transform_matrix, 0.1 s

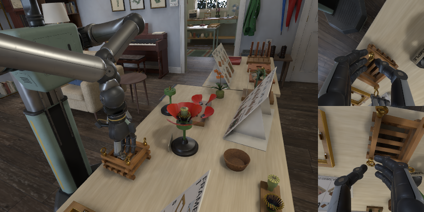R 555 -177 136, 1 0 -100, -18 98 0, 17, tips 0 -18 145, 23 16 146, 0 17 147, -23 16 146. L 441 -43 135, -1 0 -100, 87 49 0, 17, tips 0 18 145, 23 -16 147, 0 -17 146, -23 -16 147. Base. Camera 919 -588 607, -39 79 -48, 91 41 -7
right matrix: -0.983 -0.182 0.010 0.555 -0.182 0.983 0.004 -0.177 -0.011 0.002 -1.000 0.136; gripper: 0.017; thumb: 0.000 -0.018 0.145; index: 0.023 0.016 0.146; middle: 0.000 0.017 0.147; ring: -0.023 0.016 0.146
left matrix: -0.494 0.869 -0.006 0.441 0.870 0.494 0.000 -0.043 0.003 -0.005 -1.000 0.135; gripper: 0.017; thumb: 0.000 0.018 0.145; index: 0.023 -0.016 0.147; middle: 0.000 -0.017 0.146; ring: -0.023 -0.016 0.147
base: 0.000 0.000 0.000

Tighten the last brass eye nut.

right matrix: -0.771 -0.637 0.008 0.555 -0.637 0.771 0.007 -0.177 -0.010 0.000 -1.000 0.135; index: 0.023 0.016 0.147
left matrix: -0.849 0.528 -0.005 0.442 0.528 0.849 -0.001 -0.043 0.004 -0.003 -1.000 0.135; ring: -0.023 -0.016 0.146
